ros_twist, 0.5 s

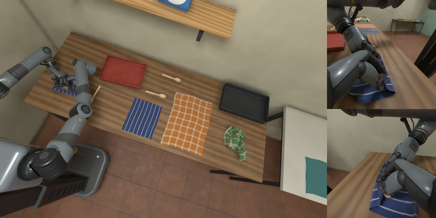R 534 42 44, -64 3 -77, 6 100 -1, 0, tips 17 40 122, 24 54 123, 6 52 123, -14 43 56. L 539 144 40, -64 3 -77, 4 100 0, 0, tips 17 -40 122, 24 -52 124, 6 -51 123, -14 -43 57. Base. Camera 168 -585 1146, 35 -2 -94, 24 -96 11

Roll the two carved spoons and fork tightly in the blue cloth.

right_twist: {linear: {x: 0.026, y: -0.001, z: -0.003}, angular: {x: 0.00, y: -0.15, z: 0.00}}
right_gripper: {position: 0.000}
right_thumb: {thumb_x: 0.000, thumb_y: 0.000, thumb_z: 0.000}
right_index: {index_x: 0.000, index_y: 0.000, index_z: 0.000}
right_middle: {middle_x: 0.000, middle_y: 0.000, middle_z: 0.000}
right_ring: {ring_x: 0.000, ring_y: 0.000, ring_z: 0.000}
left_twist: {linear: {x: 0.025, y: -0.001, z: -0.007}, angular: {x: 0.00, y: -0.15, z: 0.00}}
left_gripper: {position: 0.000}
left_thumb: {thumb_x: -0.002, thumb_y: 0.010, thumb_z: 0.004}
left_index: {index_x: 0.000, index_y: -0.004, index_z: 0.002}
left_middle: {middle_x: 0.000, middle_y: -0.004, middle_z: 0.002}
left_ring: {ring_x: 0.000, ring_y: 0.000, ring_z: 0.000}
cmd_vel: {linear: {x: 0.000, y: 0.000}, angular: {z: 0.000}}
